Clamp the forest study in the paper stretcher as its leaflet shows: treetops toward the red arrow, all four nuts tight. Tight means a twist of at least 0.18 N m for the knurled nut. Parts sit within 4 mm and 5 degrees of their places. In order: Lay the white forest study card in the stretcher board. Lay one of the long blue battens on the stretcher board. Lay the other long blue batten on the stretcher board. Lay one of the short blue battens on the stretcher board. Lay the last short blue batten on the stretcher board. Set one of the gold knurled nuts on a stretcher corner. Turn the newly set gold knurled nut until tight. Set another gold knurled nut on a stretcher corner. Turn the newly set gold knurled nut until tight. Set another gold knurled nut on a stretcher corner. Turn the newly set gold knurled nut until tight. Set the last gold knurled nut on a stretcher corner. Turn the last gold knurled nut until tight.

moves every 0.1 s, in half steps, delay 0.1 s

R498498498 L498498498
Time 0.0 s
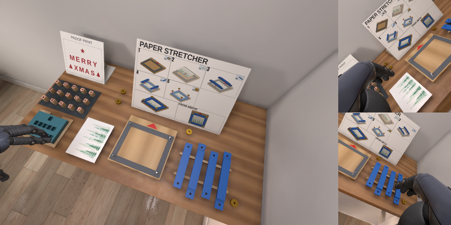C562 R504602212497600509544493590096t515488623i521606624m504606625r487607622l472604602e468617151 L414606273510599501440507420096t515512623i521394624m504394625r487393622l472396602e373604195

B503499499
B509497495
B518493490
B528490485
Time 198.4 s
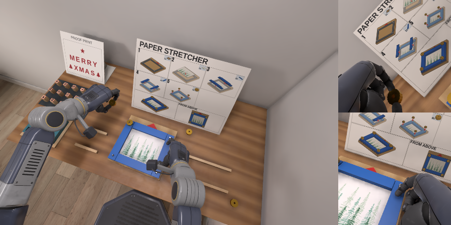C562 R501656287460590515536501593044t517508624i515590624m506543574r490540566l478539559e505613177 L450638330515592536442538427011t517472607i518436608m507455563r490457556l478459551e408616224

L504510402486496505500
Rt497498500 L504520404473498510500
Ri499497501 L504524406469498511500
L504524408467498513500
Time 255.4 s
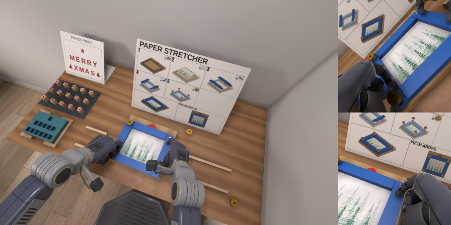C562 R501656287460590515536500593044t517507624i515589624m506543574r490540566l478539559e505613177 L451660287500600500444500417010t513471607i521436608m507455570r490459562l478460556e398607198

Rt497501499 Lt498491498
Ri499497500
Ri500497500 Lt497500500i502500500
Rt497501500 Lt496503500i503498500
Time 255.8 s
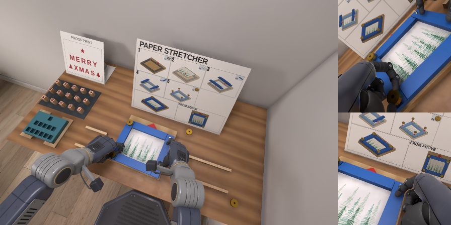C562 R501656287460590516536500593044t516507623i515589625m506543574r490540566l478539559e505613177 L451660287500600500444500417006t507468607i528439608m507455570r490459562l478460556e398607198

Lt497503499i502497499
Lt502503499i498496499
Ri499498500 Lt509503500i493495500
Lt513503500i489495500
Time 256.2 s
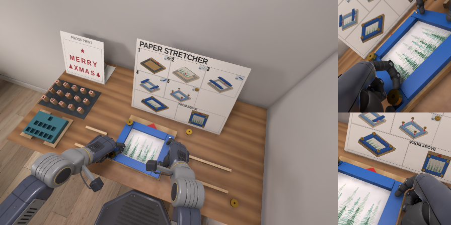C562 R501656287460590516536500593044t516507623i515589624m506543574r490540566l478539559e505613177 L451660287500600500444500417010t505471606i530436607m507455570r490459562l478460556e398607198

Lt511502500i490498500
Rt497502501 Lt506499500i494502500
Lt502495499i498507499
Lt501492498i501509498
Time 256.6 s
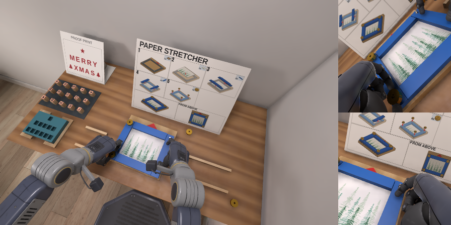C562 R501656287460590516536500593044t516507623i515589624m506543574r490540566l478539559e505613177 L451660287500600500444500417015t518474606i518432608m507455570r490459562l478460556e398607198

Lt499493498i501508498
Rt497501500
Lt498494498i502507498
Rt497500500i499498500 Lt497493498i503507497
Lt496493498i505507497
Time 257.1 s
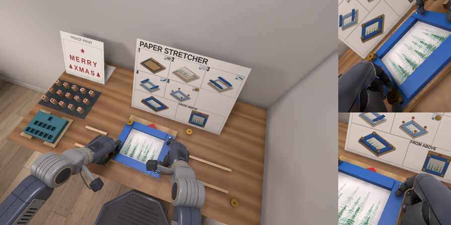C562 R501656287460590515536501593044t516508624i515589624m506543574r490540566l478539559e505613177 L451660287500600500444500417011t517471607i518436608m507455570r490459562l478460556e398607198

Lt495492498i504508497
Lt496491498i504508498
Rt497499500 Lt497491498
Lt499491498i501508497
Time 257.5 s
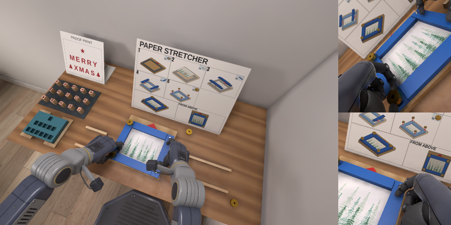C562 R501656287460590515536501593044t517508624i515589624m506543574r490540566l478539559e505613177 L451660287500600500444500417009t510470607i524438608m507455570r490459562l478460556e398607198

Lt497499500i502502500
Lt497502500i503499500
Lt497503500i503497500
Lt500503499i500496499
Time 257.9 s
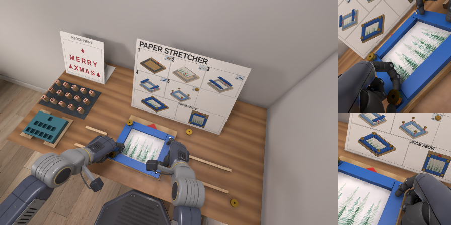C562 R501656287460590515536501593044t517507624i515589624m506543574r490540566l478539559e505613177 L451659287500600500444500417007t506469607i529439609m507455570r490459562l478460556e398607198

Rt497498500 Lt506503499i495495499
Lt511503500i489495500
Lt513503500i489497500
Rt497498499i499499500 Lt508500500i492500500
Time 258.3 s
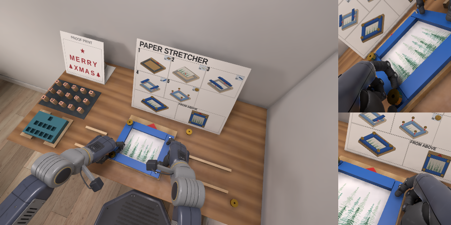C562 R501656287460590515536501593044t517507624i515589624m506543574r490540566l478539559e505613177 L451660287500600500444500417014t510473606i525433608m507455570r490459562l478460556e398607198

Lt504497499i497505499
Lt501493499i500508499
Rt496498500 Lt500492498i501509498
Lt498493499
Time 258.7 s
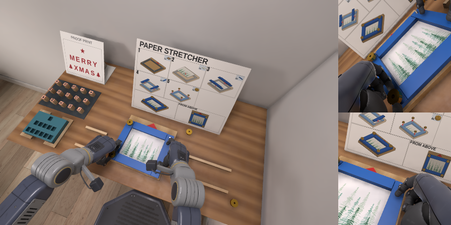C562 R501656287460590515536500593045t516507623i515589624m506543574r490540566l478539559e505613177 L451660287500600500444500417012t518472606i517435608m507455570r490459562l478460556e398607198

Rt495498500 Lt498493498i502507497
Lt497493498i503507497
Lt497493497i504507497
Rt495497500 Lt496492498i504508498
Lt496492498i504508498
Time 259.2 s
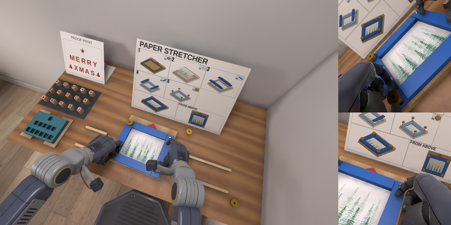C562 R501656287460590515536500593044t516507623i515589624m506543574r490540566l478539559e505613177 L451660287500600500444500417011t515471607i520436608m507455570r490459562l478460556e398607198

Ri499500500 Lt497491498i503509497
Lt498491498
hold
Rt496496500 Lt500495499i500504498
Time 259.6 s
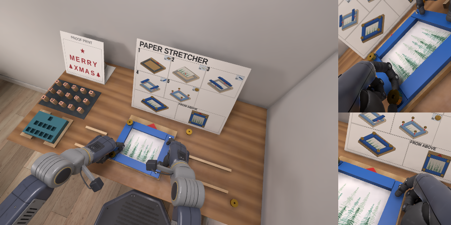C562 R501656287460590515536500593044t516507623i515589624m506543574r490540566l478539559e505613177 L451660287500600500444500417007t508469607i527439608m507455570r490459562l478460556e398607198

Lt498500499i502500499
Lt496503500i503497500
Lt499503500i501496500
Lt504503500i497495500
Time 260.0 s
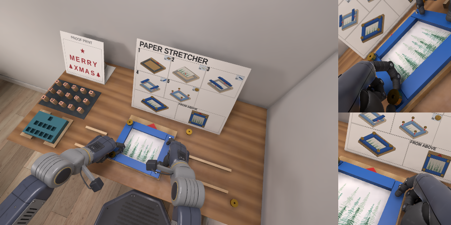C562 R501656287460590515536501593044t516507623i515589624m506543574r490540566l478539559e505613177 L451660287500600500444500417008t505469607i530438608m507455570r490459562l478460556e398607198

Rt496495500 Lt509503500i491496500
Lt511503500i489497500
Ri500501501 Lt499500500i501500500
Lt501501500i499499500m500501503r500500502l500500501
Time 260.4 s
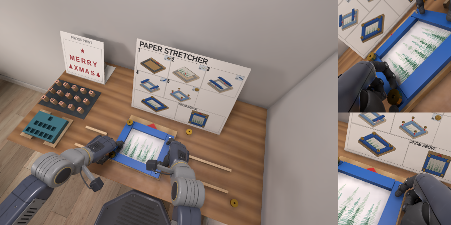C562 R501656287460590515536501593045t516507623i515589624m506543574r490540566l478539559e505613177 L451660287500600500444500417014t513473607i522432608m507455570r490459562l478460556e398607198

Lt503502500i497498500m500501504r500502503l500500502
Rt496495500 Lm500501504r500501503
Lt504495500i496505500r500501503l501501503
Lt502495500i498505500
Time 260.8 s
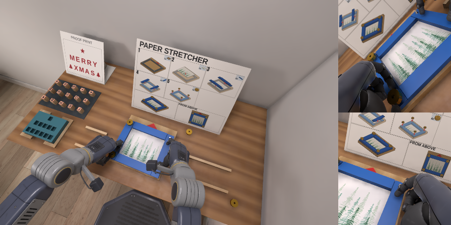C562 R501656287460590515536500593046t516505624i515589625m506543574r490540566l478539559e505613177 L451660287500600500444500417017t516475607i519431608m507456573r490460565l478460558e398607198

Li499505500r500500501
Rt497496499i499502499 Lt500502499i500501499
Lt500499498i500503498m500500499r500499499l500500499
Lt500496498i501505498m500500497r500500497l500500497
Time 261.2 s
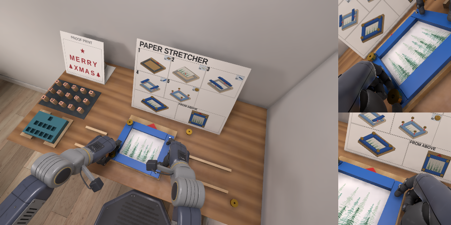C562 R501656287460590515536500593047t516504624i515589625m506543574r490540566l478539559e505613177 L451660287500600500444500417012t517472607i517435608m507456574r490460566l479461560e398607198

Rt496497500
Lm500500497r500500497l501500497
Lt501495498i501505498m500500497r500500497l501499498
Lm500500497r500500497l501499498
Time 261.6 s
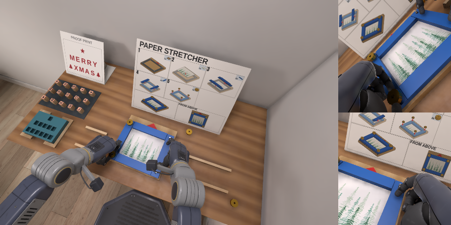C562 R501656287460590515536501593048t516503623i515589624m506543574r490540566l478539559e505613177 L451660287500600500444500417011t517472606i518436608m507456571r490460563l479461557e398607198

Rt497497500 Lm500500497r500500497l500500498
hold
Rt497498500i498502500 Lt500496499m500500497r500499497l500500498
hold
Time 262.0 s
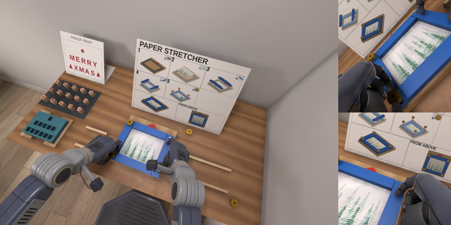C562 R501656287460590515536501593048t516503624i515589624m506543574r490540566l478539559e505613177 L451660287500600500444500417010t518471606i518436608m507456567r490460560l479460554e398607198

Rt498498500 Lm500500497r500499498l500499498
hold
Rt498499500 Lt500496498i501506498m500499498r500499498l500499498
Rt497499500
Ri499501501
Lr499498499
Rt497500500
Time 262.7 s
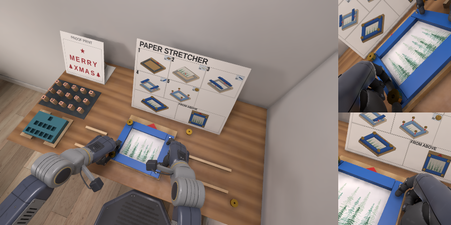C562 R501656287460590515536501593049t516503624i515589624m506543574r490540566l478539559e505613177 L451660287500600500444500417011t517471607i518436608m507455563r490459556l478459551e398607198

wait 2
Lt500497499i500502499m500500501r500501501l500500501
Ri499502499 Lt500502500i500496500m500500502r500501502l500501502
Rt497501500 Lt500503500i500495500m500500503r500501502
Lt501503500m500500503r500500502l501501502
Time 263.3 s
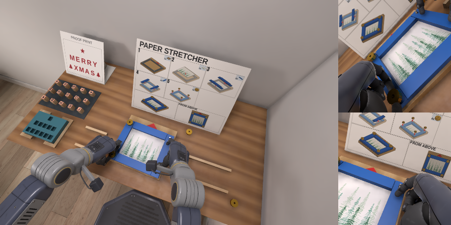C562 R501656287460590515536500593048t516503624i515590624m506543574r490540566l478539559e505613177 L451660287500600500444500417013t517472607i518434608m507455564r490458557l478459552e398607198

Rt498501500 Li499498500r500500502
Lt502500500m500500502r500500502l501500502
Li500501500
Lt501497499i501504499m500500502r500500501
Ri499500500 Lt500494499i501508499
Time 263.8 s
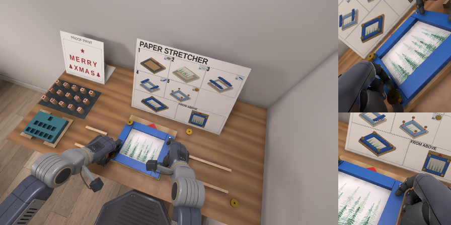C562 R501656287460590515536501593048t516503624i515590624m506543574r490540566l478539559e505613177 L451660287500600500444500417016t519474607i517431608m507455568r490458560l479460554e398607198

Lt500492498i501509498r500500501l500500501
Lt498493499i501507499
Rt497501499
Lt496493498i502507498m500500501
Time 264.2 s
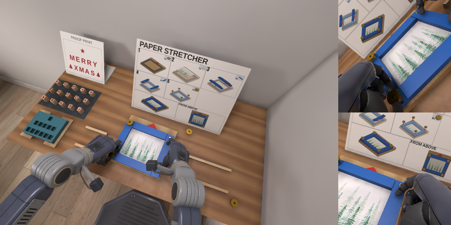C562 R501656287460590515536501593048t516503624i515590624m506543574r490540566l478539559e505613177 L451659287500600500444500417011t519471607i518436608m507455569r490458561l478460555e398607198

Rt497502499 Lt496493497i504507497
Rt498502500 Lt495493497i505507497
Ri500499500 Lt495492497i505508497
Lt496491498i503508497
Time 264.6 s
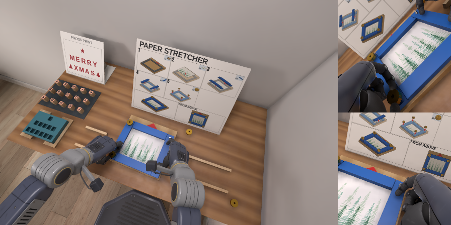C562 R501656287460590515536501593048t516504623i515591624m506543574r490540566l478539559e505613177 L451660287500600500444500417010t513470606i523436608m507455570r490458561l478460555e398607198

Ri499498501 Lt497491498i502509497
Lt498491498i500508498r500501501
Rt496502500 Lt496499500i502501500
Rt498502500i499498500 Lt496502500i503497500
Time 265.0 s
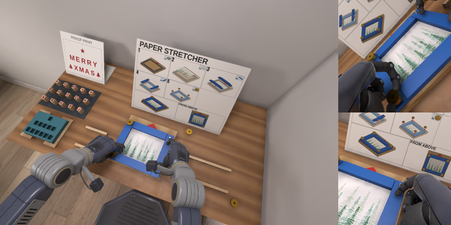C562 R501656287460590515536500593048t516504623i515590624m506543574r490540566l478539559e505613177 L451660287500600500444500417005t506467606i529440608m507455570r490459561l478460555e398607198

Lt497503500
Ri499498500 Lt501504500i499496500
Rt497502500 Lt508504500i493495500
Lt513504500i488495500
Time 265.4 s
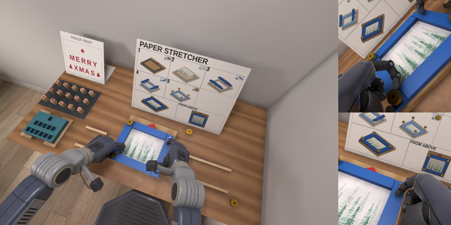C562 R501656287460590515536500593048t516504624i515590624m506543574r490540566l478539559e505613177 L451660287500600500444500417010t504471607i530436608m507455570r490459562l478460556e398607198

Rt497503500 Lt513503500i488496500
Ri498497500 Lt508500500i493501500
Rt497504500 Lt504496499i498505499
Rt498504500 Lt501492498i501509498
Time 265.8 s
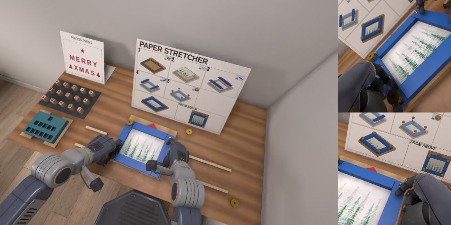C562 R501656287460590515536500593048t516504624i515590624m506543574r490540566l478539559e505613177 L451660287500600500444500417015t518474607i517432608m507455570r490459562l478460556e398607198

Rt499504500 Lt499492498i501508498
Rt499505500 Lt498493498i501507498
Lt497493498i502507498
Rt497505500 Lt497493498i503507498
Rt498505500 Lt496493498i504508498
